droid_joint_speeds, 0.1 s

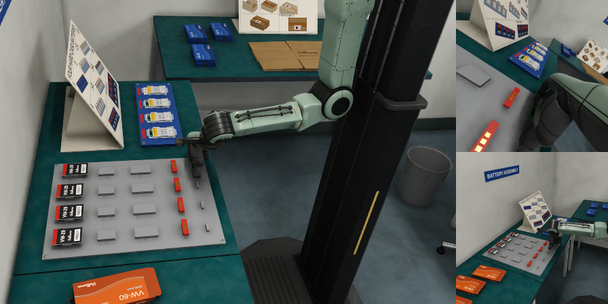R joints -11 -12 101 -37 -93 103, 404 -68 5, 9 1 -100, -2 -100 -1, 29, tips 22 22 129, 22 90 130, 8 52 89, -13 48 80. Torso joints 771. Base. Camera 628 1054 911, -23 -77 -59, -97 21 9

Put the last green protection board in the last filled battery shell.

[0.00, 0.00, 0.00, 0.00, 0.00, 0.00, 0.76, 0.003, 0.018, -0.004, 0.002, -0.011, 0.000, 0.000, 0.000, 0.000, 0.000, 0.000, 0.000, 0.000, 0.000, 0.000, 0.00]
